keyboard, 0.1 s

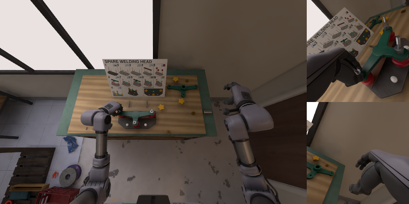R 381 542 252, 7 94 34, 19 -34 92, 55, tips 15 12 124, 24 82 126, 5 82 125, -11 40 66, -27 38 60. L -230 730 213, 1 100 2, -50 2 -87, 12, tips 15 -34 124, 22 -60 126, 5 -60 126, -12 -43 56, -28 -40 50. Base. Head 0 69. Camera 854, 0 93 36, 100 0 0

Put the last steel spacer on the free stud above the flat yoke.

R> a1 f1 w1 L> x12 thumb 0 3 1 middle 0 -1 0
